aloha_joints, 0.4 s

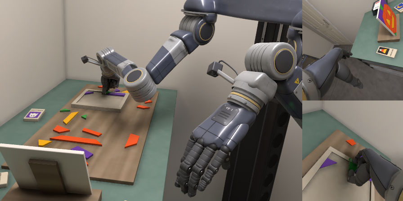R joints 5 53 87 92 -75 -63 47, 227 -610 27, 6 -6 -100, -70 -71 0, 13, tips 16 26 107, 17 66 109, 6 44 66, -10 42 59, -21 41 53. L joints 52 55 -49 105 40 -98 20, 517 278 198, 0 0 -100, -100 0 0, 96, tips 15 12 123, 21 -106 124, 4 -106 125, -13 -107 122, -28 -104 102. Torso joints 621. Base. Camera 911 596 517, -58 -73 -35, -80 60 7
[0.899, 0.955, -0.856, 1.837, 0.701, -1.705, 0.346, 1.00, 0.015, 0.012, 0.123, 0.021, -0.106, 0.124, 0.004, -0.106, 0.125, -0.013, -0.107, 0.122, -0.028, -0.104, 0.102, 0.081, 0.929, 1.516, 1.606, -1.317, -1.103, 0.817, 0.14, 0.016, 0.026, 0.107, 0.017, 0.066, 0.109, 0.006, 0.044, 0.066, -0.010, 0.042, 0.059, -0.021, 0.041, 0.053, 0.621, 0.000, 0.000, 0.000]

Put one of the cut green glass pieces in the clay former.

[0.899, 0.955, -0.856, 1.837, 0.701, -1.705, 0.346, 1.00, 0.015, 0.012, 0.123, 0.021, -0.106, 0.124, 0.004, -0.106, 0.125, -0.013, -0.107, 0.122, -0.028, -0.104, 0.102, 0.085, 0.940, 1.506, 1.617, -1.323, -1.113, 0.804, 0.16, 0.016, 0.024, 0.107, 0.017, 0.068, 0.109, 0.006, 0.044, 0.065, -0.010, 0.042, 0.059, -0.021, 0.041, 0.053, 0.621, 0.000, 0.000, 0.000]
